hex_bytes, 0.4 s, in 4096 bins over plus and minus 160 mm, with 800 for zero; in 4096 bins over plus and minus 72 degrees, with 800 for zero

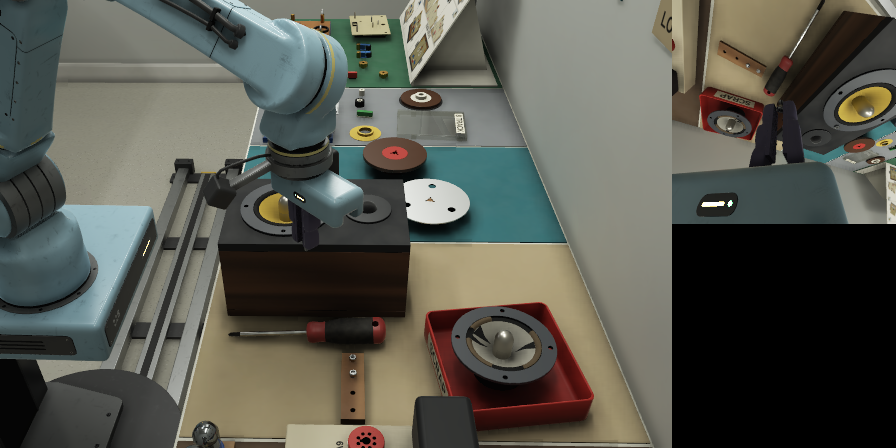R -40 457 600, 1 100 -1, -68 1 74, 8. Base. Camera 641, 0 60 80, 100 1 0

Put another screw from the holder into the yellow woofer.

73ABC27F47FA8032D8EE4800800800
